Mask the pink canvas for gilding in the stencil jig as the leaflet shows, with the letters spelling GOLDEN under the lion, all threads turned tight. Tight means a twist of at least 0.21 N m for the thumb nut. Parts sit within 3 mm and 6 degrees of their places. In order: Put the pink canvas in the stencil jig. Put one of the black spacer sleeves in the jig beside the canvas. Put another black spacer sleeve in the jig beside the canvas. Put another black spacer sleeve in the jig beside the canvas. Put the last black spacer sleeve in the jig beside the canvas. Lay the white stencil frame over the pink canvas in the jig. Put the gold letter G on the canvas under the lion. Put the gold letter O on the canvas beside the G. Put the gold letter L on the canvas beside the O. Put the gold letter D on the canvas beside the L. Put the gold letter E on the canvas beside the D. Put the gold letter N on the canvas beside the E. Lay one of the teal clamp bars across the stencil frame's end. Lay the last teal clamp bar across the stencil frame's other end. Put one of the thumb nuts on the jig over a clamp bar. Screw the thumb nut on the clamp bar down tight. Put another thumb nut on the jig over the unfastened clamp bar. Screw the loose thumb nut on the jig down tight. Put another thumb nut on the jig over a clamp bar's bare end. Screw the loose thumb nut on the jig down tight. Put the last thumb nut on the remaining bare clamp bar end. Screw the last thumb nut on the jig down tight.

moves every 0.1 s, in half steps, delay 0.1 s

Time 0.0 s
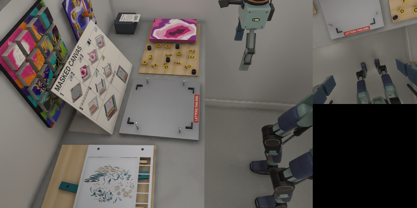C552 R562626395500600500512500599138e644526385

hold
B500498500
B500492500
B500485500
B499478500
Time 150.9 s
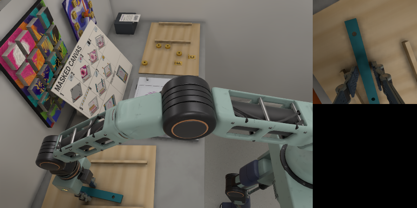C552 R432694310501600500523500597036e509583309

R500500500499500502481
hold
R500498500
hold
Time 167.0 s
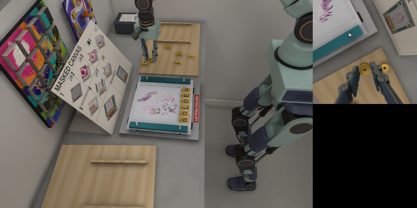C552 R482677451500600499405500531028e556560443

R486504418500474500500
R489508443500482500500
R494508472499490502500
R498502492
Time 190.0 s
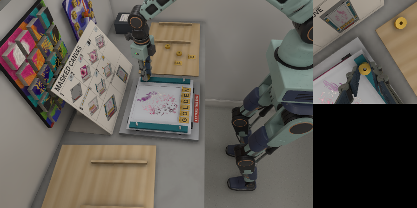C552 R479682435501600499562500578027e549563418

R501500503503610499500
R501500503503610499500
R502498501503608499500
R502498501501608498500
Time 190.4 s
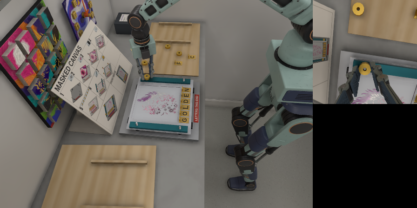C552 R479682435501600499600499508027e549564411

R501498503501610498500
R501498503501610498500
R502498501503602499510
R502498501503562499509
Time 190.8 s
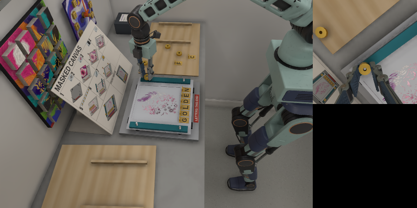C552 R479682435500600499574499433027e548566405

R500498500501522498500
hold
R500502500500492500500
R500502500500454500500
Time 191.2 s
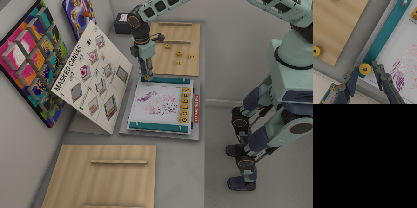C552 R479682435501600500561499420036e548567404

R500500500500414500500
R500500500500394500500
R502500501500390500500
R500500500498390499500
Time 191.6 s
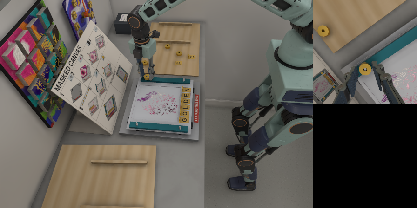C552 R479682435501600500596499471036e548565410

R498498499497390501500
R500500500497390501500
R502500501500392500500
R500500500500392500500
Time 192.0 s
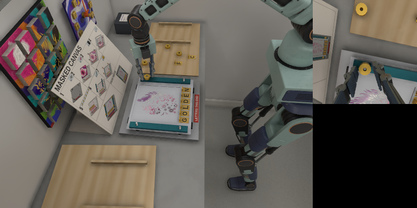C552 R479682435501600500586499551036e549563417

R498500499498390499500
R500500500498390499500
R500500500497392501500
R500500500499392502500
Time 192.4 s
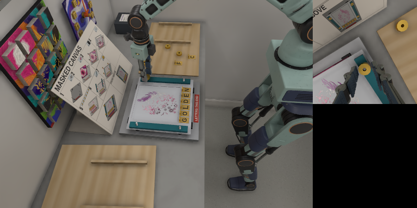C552 R479682435501600500521500598036e550562425

R500500500500390500500
R501500498498390499500
R500500500498392499500
R499500502499392502500
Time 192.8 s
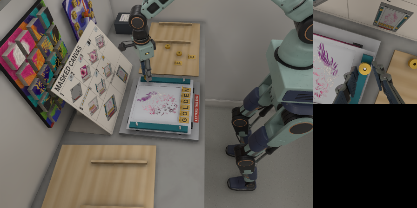C552 R479682435501600500443501582036e551563432

R500500500499390502500
R500500500498390499500
R500500500498390499500
R500502500500392500500
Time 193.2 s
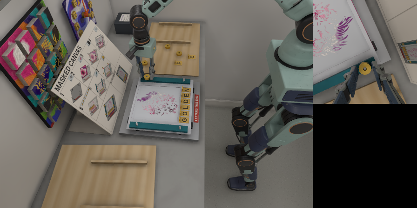C552 R479682435501600500401501514036e552564439

R503502499499390502500
R500500500497390501500
R499500502498392499500
R500500500500390500500
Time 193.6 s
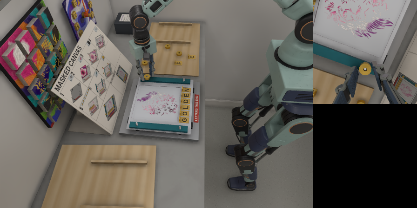C552 R479682435501600499423500437036e553567446

R501500498499390502500
R500500500500390500500
R500502500500400500484
R498502499498436499500
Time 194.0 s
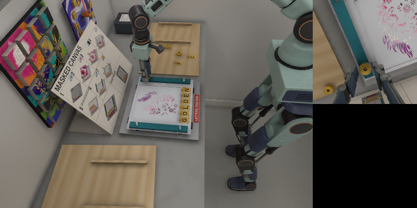C552 R479682435501600500494500400036e554570452

hold
hold
hold
R500500500500500500492
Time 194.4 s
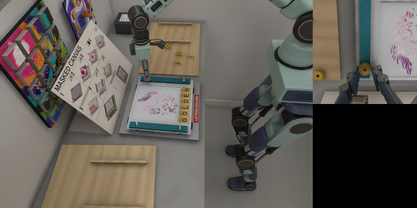C552 R479682435501600500512499401027e554571453

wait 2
R500502500502546501500
R500502500502592501500
R500500500502610501500
R500500500501612498500
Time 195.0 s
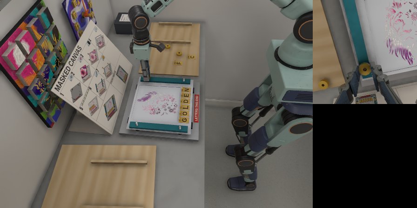C552 R479682435501600499469500405027e553568449

R500500500501610498500
R500500500503610499500
R500500500503610499500
R502500501503610499500
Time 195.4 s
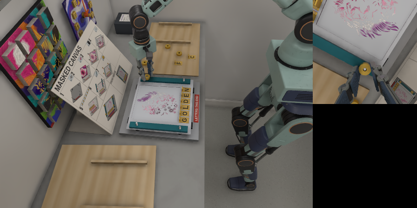C552 R479682435501600499409500459027e552565442

R502500501503610499500
R502500501501610498500
R502500501501610498500
R502500501501612498500
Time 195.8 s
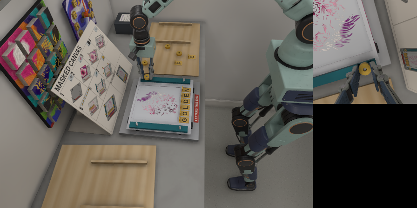C552 R479683435500600499408501540027e552563435

R502500501501610498500
R502500501501610498500
R502500501501610498500
R502500501501606498500
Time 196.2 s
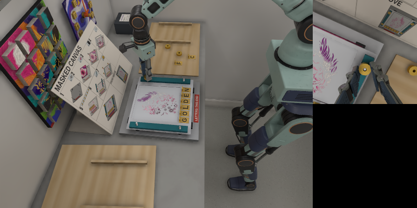C552 R479683435500600499467501595027e551562428

R502500501501580498500
R502500501501552498500
R502500501501540498500
R502500501501536498500
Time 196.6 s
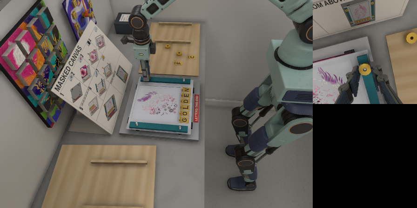C552 R479683435500600499521501598027e550562424

R502500501501536498500
R502500501501542498500
R502500501501566498500
R502500501503588499500
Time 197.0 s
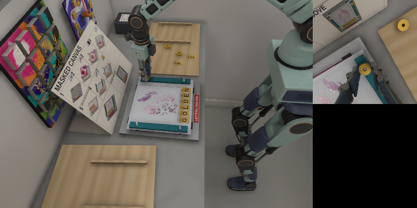C552 R479683435501600499551501586027e550563420

R502498501503574499500
R502498501501546498500
R502498501501524498500
R502498501501514498500
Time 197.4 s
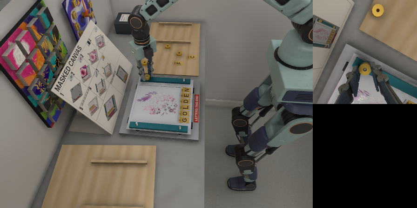C552 R479683435501600499584500554027e549563417

R502498501501510498500
R502498501501510498500
R502498501500510500500
R502498501500510500500
